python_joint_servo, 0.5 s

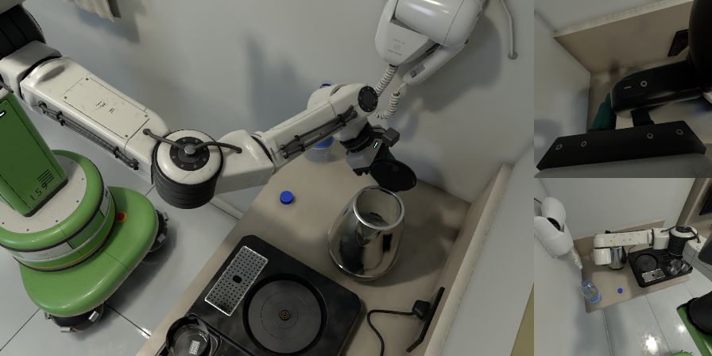R joints 5 77 -93 76 -147 68 81, 948 333 168, 72 9 -68, 6 -100 -7, 27. Torso joints 489. Camera 994 -249 936, -30 47 -83, 84 54 0
arm.servo_j([0.093, 1.351, -1.619, 1.331, -2.565, 1.184, 1.422])
arm.gripper.move(0.027)
torso.move(0.489)

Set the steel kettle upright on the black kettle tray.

arm.servo_j([0.358, 1.420, -1.644, 1.666, -2.527, 1.276, 1.420])
arm.gripper.move(0.000)
